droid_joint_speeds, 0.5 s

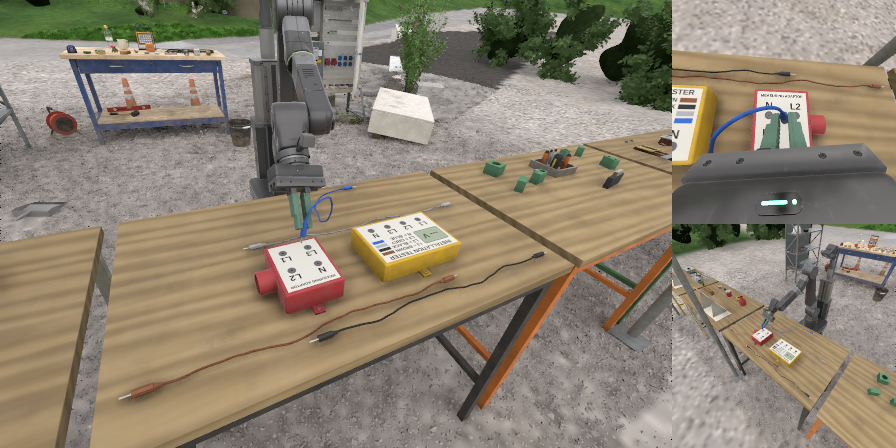R joints 9 20 94 1 22 -18, 609 -161 144, 67 -9 -74, 6 -98 18, 11. Torso joints 369. Base. Camera 1109 -349 506, -73 39 -56, 43 90 6

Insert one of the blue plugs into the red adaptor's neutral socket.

[-0.03, 0.16, -0.08, 0.40, -0.03, -0.05, 1.00, 0.000, 0.000, 0.000, 0.000]
